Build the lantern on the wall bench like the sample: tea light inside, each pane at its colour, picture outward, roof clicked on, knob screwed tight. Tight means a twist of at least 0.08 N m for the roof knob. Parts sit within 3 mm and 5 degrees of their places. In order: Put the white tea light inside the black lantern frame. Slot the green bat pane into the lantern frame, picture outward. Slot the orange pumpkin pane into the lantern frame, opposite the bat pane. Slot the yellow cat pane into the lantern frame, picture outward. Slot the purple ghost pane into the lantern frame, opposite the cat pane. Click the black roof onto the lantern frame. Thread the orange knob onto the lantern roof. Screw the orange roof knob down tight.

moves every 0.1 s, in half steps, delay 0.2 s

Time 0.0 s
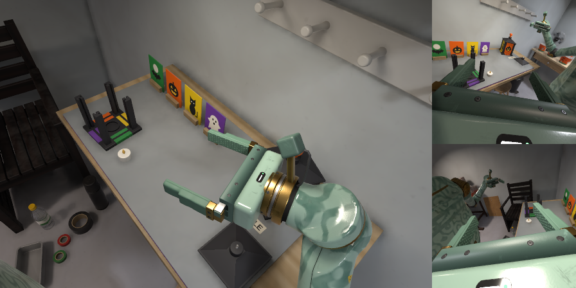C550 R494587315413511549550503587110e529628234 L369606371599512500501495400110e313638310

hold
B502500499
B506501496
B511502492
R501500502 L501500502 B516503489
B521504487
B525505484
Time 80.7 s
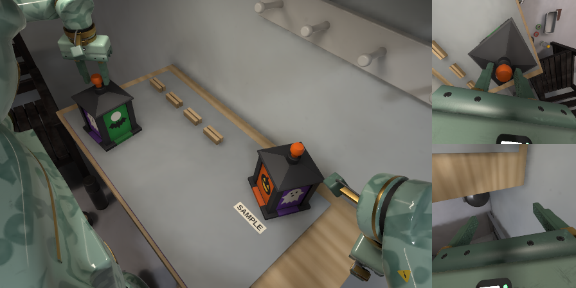C550 R576617295539590521556459572110e549587215 L425625408500600501402500482041e354585400

L500500500502396499500
L499500498500396500500
L499500498500396500500
L500498500500394500500
L500498500500394500500
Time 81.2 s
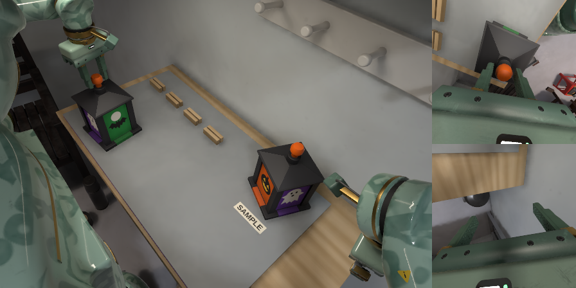C550 R576617295539590521556459572110e549587215 L425625408500600501472501404041e354585400

L499500498500396500500
L499500498502396499500
L499500498502394499500
L500500500500394500500
L500498500500396500500
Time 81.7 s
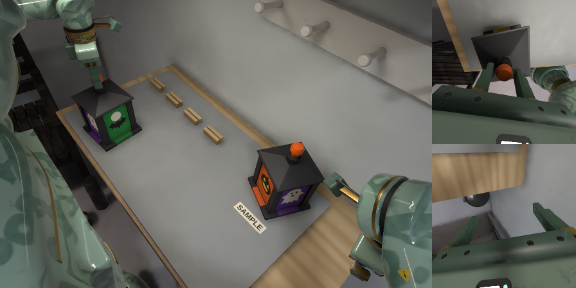C550 R576617295539590521556459572110e549587215 L425625408500600501558501418041e354585400

L500498500500396500500
L499500498500396500500
L499500498502398499500
L499500498502396499500
L500500500500396500500
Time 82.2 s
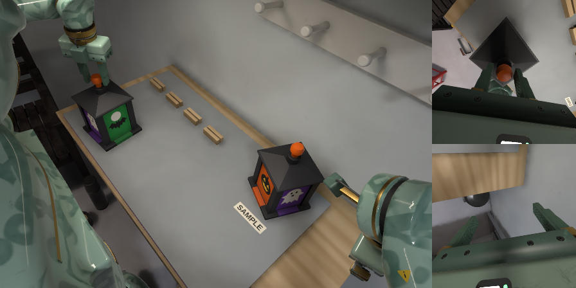C550 R576617295539590521556459572110e549587215 L425625408500600501599500515041e354585400

L500498500500396500500
L500498500500394500500
L499500498500396500500
L499500498500396500500
L499500498502396499500
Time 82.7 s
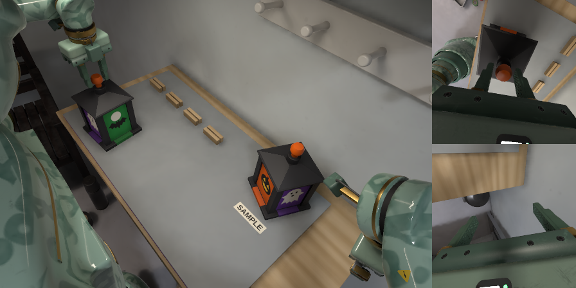C550 R576617295539590521556459572110e549587215 L425625408500600501540499592041e354586400

L500500500502404499500
L500498500499440498500
L500498500499476498482
L499500498500496500500
L499500498500510500500
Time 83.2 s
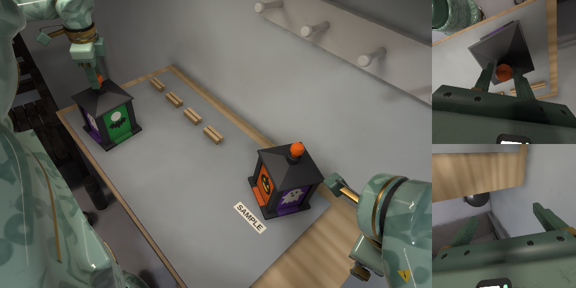C550 R576617295539590521556459572110e549587215 L425625408501600501483499599031e354586400

L499502498500548500500
L499502498500586500492
L499502498500602500500
L499502498501606502500
L499502498501606502500
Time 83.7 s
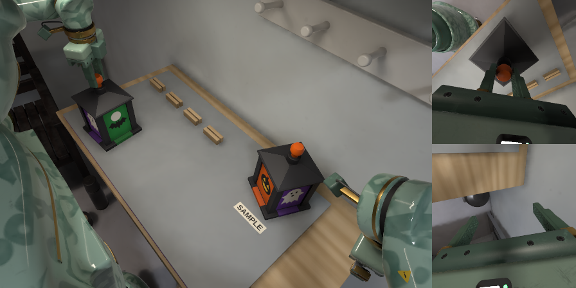C550 R576617295539590521556459572110e549587215 L425625408501600501546499589030e354585400

L499502498498606501500
L499502498498606501500
L499502498500606500500
L499502498500604500500
L499502498501604502500
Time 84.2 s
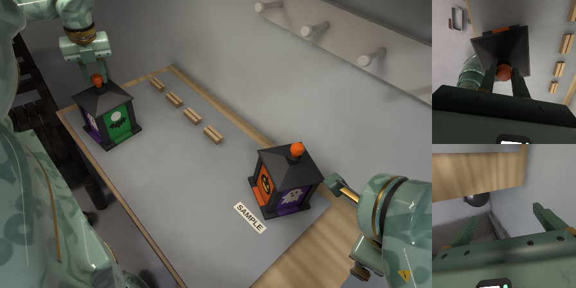C550 R576617295539590521556459572110e549587215 L425625408501600501598499519030e354586400

L499502498501608502500
L499504498500608503500
L499504498500606503500
L499504498501600502500
L499504498501576502500
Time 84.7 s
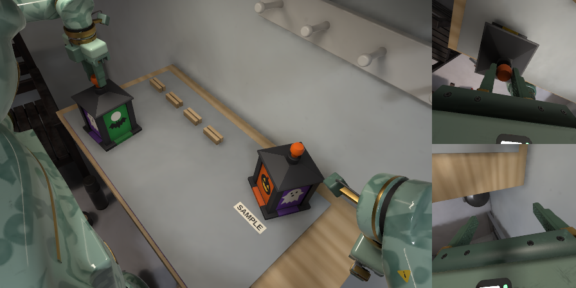C550 R575617295539590521556459572110e549587215 L425625408500600501569500427030e354586400

L499504498501550502500
L499504498501538502500
L499504498501536502500
L499504498501536502500
L497504500501540502500
